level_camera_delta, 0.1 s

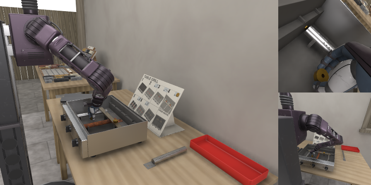R -264 503 1044, 0 100 0, -53 0 85, 19, tips 13 22 104, 20 53 105, 6 54 105, -8 35 47, -18 35 43. Base. Camera 537, 1 31 95, 100 -3 0

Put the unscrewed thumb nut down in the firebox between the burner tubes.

R500520500500500500485t501514496i499494498m500493497r500499501l500500500 B500500500
